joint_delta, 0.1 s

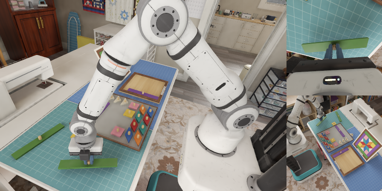R joints -25 45 110 0 24 91, 514 208 58, 1 0 -100, -92 -40 -1, 12. Torso joints 530. Base. Camera 270 488 662, 18 -78 -59, -94 -31 12

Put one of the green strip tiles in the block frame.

R522468528501504457488 B500500500
